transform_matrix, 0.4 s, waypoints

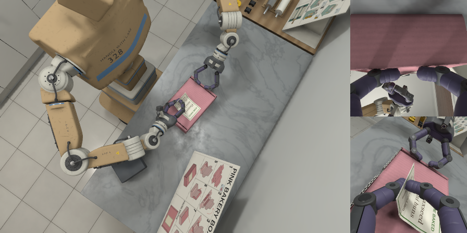R 415 -58 109, 1 93 -37, 89 16 43, 0, tips 0 -9 146, 0 3 142. L 455 63 76, 1 -82 -58, 100 -2 3, 20, tips 0 18 130, 0 -18 131. Base. Camera 533 -279 1068, -10 16 -98, 84 55 0
right matrix: -0.463 0.886 0.011 0.415 0.332 0.162 0.929 -0.058 0.822 0.434 -0.369 0.109; gripper: 0.000; thumb: 0.000 -0.009 0.146; index: 0.000 0.003 0.142
left matrix: 0.036 0.999 0.007 0.455 0.575 -0.015 -0.818 0.063 -0.817 0.034 -0.575 0.076; gripper: 0.020; thumb: 0.000 0.018 0.130; index: 0.000 -0.018 0.131
base: 0.000 0.000 0.000

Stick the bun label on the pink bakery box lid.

right matrix: -0.129 0.985 -0.118 0.424 0.292 0.151 0.944 -0.059 0.948 0.087 -0.307 0.102; thumb: 0.000 0.002 0.142; index: 0.000 -0.011 0.135
left matrix: 0.035 0.999 0.006 0.454 0.578 -0.015 -0.816 0.064 -0.815 0.032 -0.578 0.071; gripper: 0.022; thumb: 0.000 0.020 0.131; index: 0.000 -0.020 0.133
